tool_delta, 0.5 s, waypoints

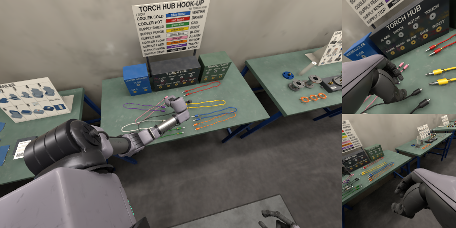R 351 598 -131, -58 72 38, 67 14 73, 22, tips 15 29 124, 22 66 125, 5 66 125, -11 40 66, -27 38 60. L 21 772 476, 6 100 5, 45 2 -89, 22, tips 15 -28 125, 22 -65 126, 5 -65 125, -11 -40 66, -27 -38 60. Base. Head 58 62. Camera 876, 0 88 47, 100 0 0

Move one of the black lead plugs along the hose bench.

R500500500500500500499t500500500i500500500m500499500r500500499l500500499 L500499565500500502499t500500500i500500499m500500500r500500500l500499500
